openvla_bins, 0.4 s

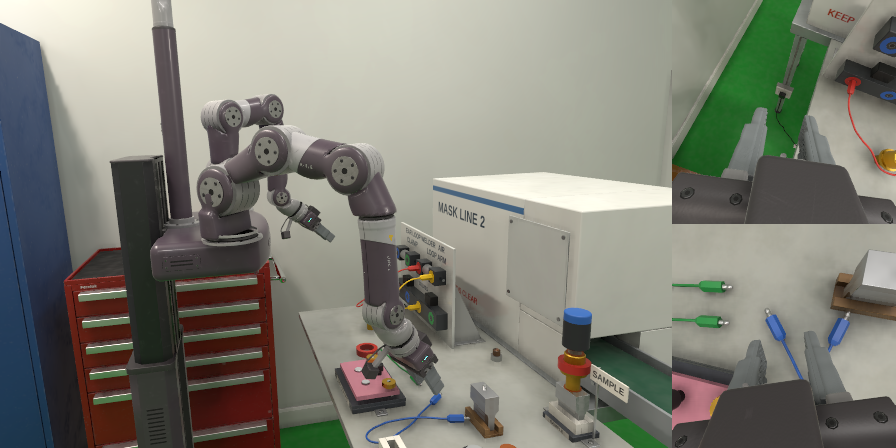R 195 332 1010, 47 75 47, 56 16 -81, 39. L -28 41 1631, 70 58 42, 41 16 -90, 33. Base. Camera 594, -3 -98 -19

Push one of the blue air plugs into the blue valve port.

129 132 129 128 119 126 106 128 128 128 128 126 128 90 128 128 128
